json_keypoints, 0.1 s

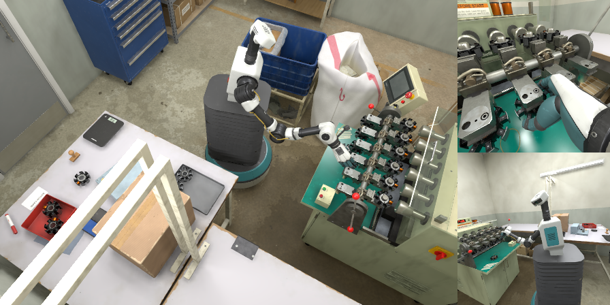R 705 -357 906, 61 22 -76, 43 -90 7, 73, tips 12 4 124, 19 90 128, 3 94 125, -13 93 122, -28 94 108. Base. Camera 229 -1410 2469, -11 52 -85, 98 21 0
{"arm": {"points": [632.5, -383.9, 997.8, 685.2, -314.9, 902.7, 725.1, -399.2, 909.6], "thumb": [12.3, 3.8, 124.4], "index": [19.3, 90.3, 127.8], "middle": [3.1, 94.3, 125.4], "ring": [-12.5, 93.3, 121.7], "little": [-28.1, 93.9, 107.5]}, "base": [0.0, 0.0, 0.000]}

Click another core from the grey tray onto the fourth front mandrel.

{"arm": {"points": [635.5, -383.6, 988.0, 690.9, -321.4, 893.2, 724.7, -391.9, 899.1], "thumb": [18.2, 63.2, 106.3], "index": [20.1, 67.1, 126.8], "middle": [4.1, 76.3, 123.4], "ring": [-11.7, 85.8, 122.2], "little": [-28.1, 93.9, 107.7]}, "base": [-0.1, 0.0, 0.000]}
